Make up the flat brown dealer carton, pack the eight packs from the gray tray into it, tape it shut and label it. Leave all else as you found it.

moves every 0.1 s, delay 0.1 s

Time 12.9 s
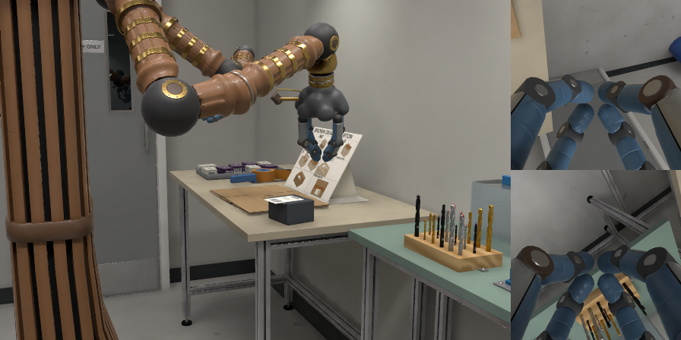C509 R542546585507594532582477552014t500483679i516500678m500517679r484500679e460514501 L451535791445581518462495407014t500517679i517500679m500483679r483500679e479499677

L487483495498516520500e484516482
L491480496497516520500e483516482
L499479497496518519500e482516483
L514481499496521516500e482515484
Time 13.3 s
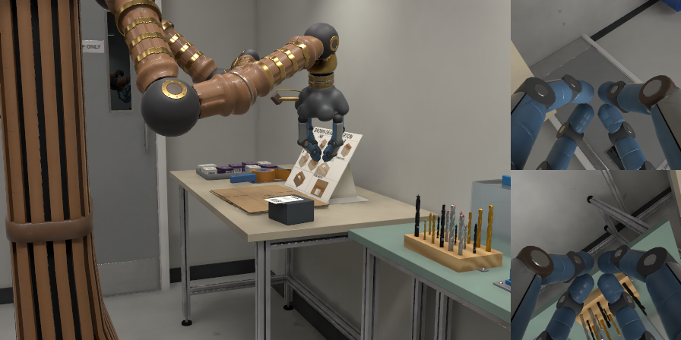C509 R542546585507594532582477552014t500483679i516500678m500517679r484500679e460514501 L446527789430564532444478420014t500517679i517500679m500483679r483500679e472506668

L537487501495525509500e485511486
L557497501493525499500e492506491
L566504500493524492500e497502496
L568506497493522489500e500500497
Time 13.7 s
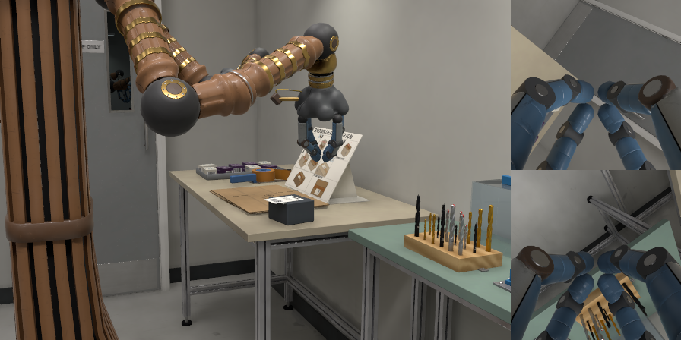C509 R542546585507594532582477551014t500483679i516500678m500517679r484500679e460514501 L461521789437558552423465447014t500517679i517500679m500483679r483500679e465511662

L569504493493522488500e501498497
L570502488493523488500e501498497
L572499483493524488500e501498497
L574496477493525488500e501498497
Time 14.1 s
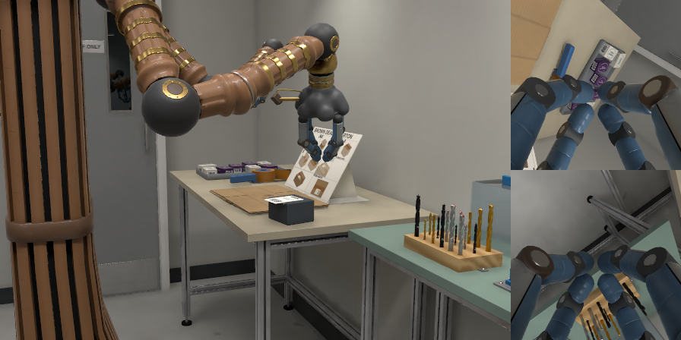C509 R542546585507594532582477552014t500483679i516500678m500517679r484500679e460514501 L494524786467571562406474479014t500517679i517500679m500483679r483500679e465511660

L575493471493526488500e501498497
L575490465494527488500e501498497
L574487459495528489500e501498497
L573484452495529489500e501498497
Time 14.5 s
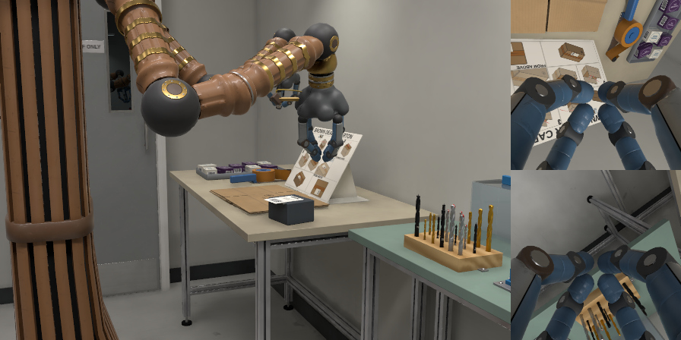C509 R542546585507594532582477551014t500483679i516500678m500517679r484500679e460514501 L528521773502580561402488519014t500517679i517500679m500483679r483500679e466510659

L570482445495530489500e501499497
L567480438496531490500e500499497
L562478432496531490500e500498497
L557476426496532490500e500498497
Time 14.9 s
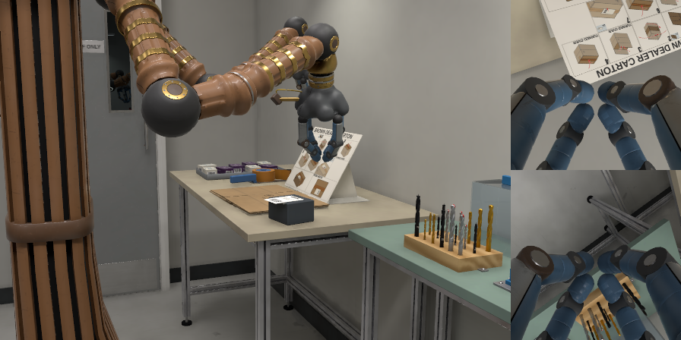C509 R542546585507594532582477551014t500483679i516500678m500517679r484500679e460514501 L561514748537580547419502559014t500517679i517500679m500483679r483500679e466509657

L551474420497533490500e500499497
L545473415497532490500e500499497
L538473411497532490500e501499497
L531474410498533490500e501499499
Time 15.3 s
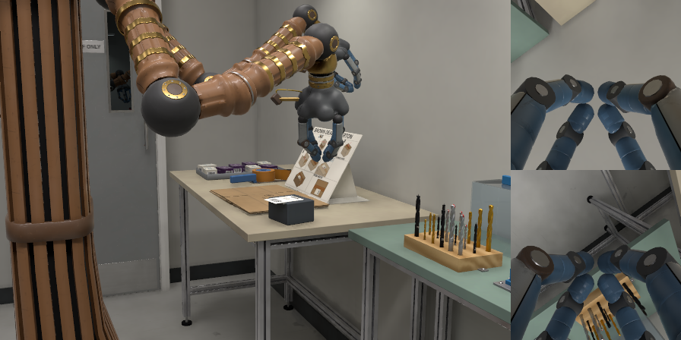C509 R542546585507594532582477551014t500483679i516500678m500517679r484500679e460514501 L586503712563575520456512589014t500517679i517500679m500483679r483500679e466508655

L525478412499534491500e503498503
L520486418499533494500e506497509
L518497429500532497500e510496517
L515510445501530499500e513495524
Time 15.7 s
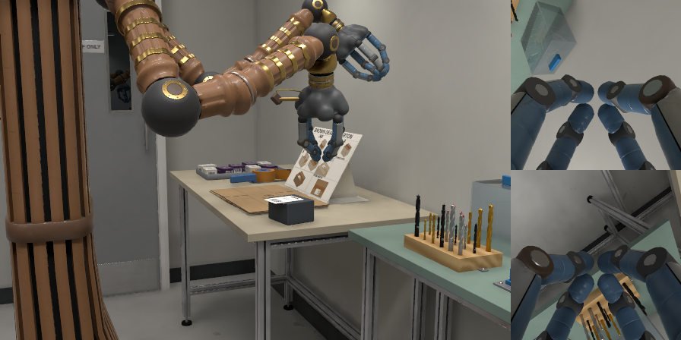C509 R542546585507594532582477551014t500483679i516500678m500517679r484500679e460514501 L598495671572568487505514599014t500517679i517500679m500483679r483500679e467508655

L511520460501527501500e513495528
L506527470500524503500e512495530
L501531476500523504500e511494531
L497534482500522504500e510494531
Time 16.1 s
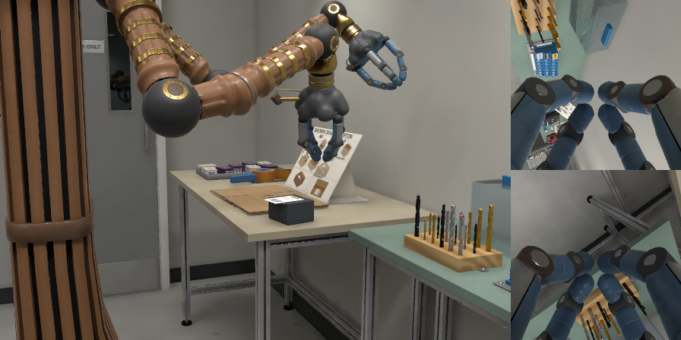C509 R542546585507594532582477551014t500483679i516500678m500517679r484500679e460514501 L604503650559571462543511589014t500517679i517500679m500483679r483500679e472506666

L493537488499520505500e508494531
L489539495498518506500e507494531
L488537501497515506500e507493531
L489528505496511506500e508491530
